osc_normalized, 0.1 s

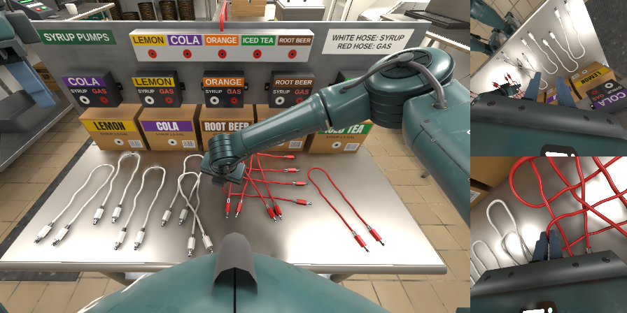R 476 37 47, 37 7 -92, -26 -95 -17, 5. L 418 332 356, 1 0 -100, 77 64 0, 30. Base. Head 0 46. Camera 110 0 520, 70 0 -72, 0 -100 0

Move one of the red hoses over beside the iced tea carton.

[-0.077, -0.006, 0.062, -0.011, -0.003, -0.013, 0.88, 0.000, 0.000, 0.000, 0.000, 0.000, 0.000, 0.45, 0.000, 0.000, 0.000, 0.000, 0.000]
